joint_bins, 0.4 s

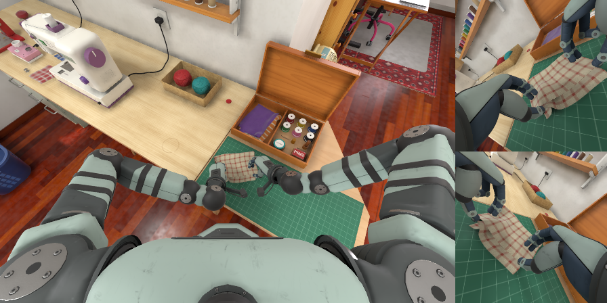R joints 85 43 31 124 -27 44 -78, 389 -101 792, 7 30 -95, 95 28 15, 24, tips 12 21 104, 20 58 105, 5 58 105, -9 34 55. L joints 59 25 64 120 -10 91 -64, 372 15 789, 18 -15 -97, -98 -16 -15, 25, tips 13 -21 105, 20 -58 105, 5 -58 105, -8 -34 55. Torso joints 752. Base. Head 0 62. Camera 118 -1 1466, 47 0 -88, 0 -100 0

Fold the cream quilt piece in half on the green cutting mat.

125 127 128 125 124 126 126 75 128 128 128 128 128 128 128 128 128 128 128 128 129 123 123 126 126 130 131 77 128 128 128 128 128 128 128 128 128 128 128 128 128 128 128 128 128 128
